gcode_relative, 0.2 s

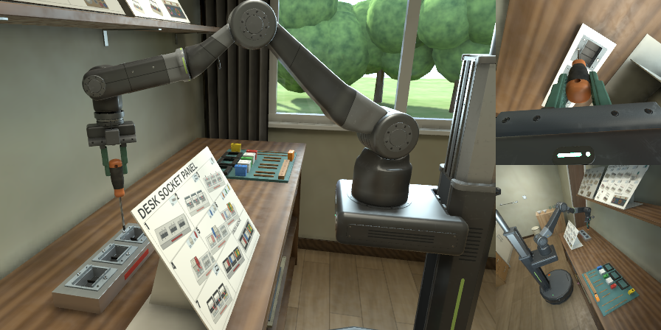R 736 171 227, 0 0 -100, -83 -56 0, 31. Base. Camera 216 979 541, 20 -93 -32, -98 -21 0

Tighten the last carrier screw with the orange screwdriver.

G91 G1 X-0.9 Y-0.4 Z-2.9 A-0.4 B-0.3 C13.3 S21.4
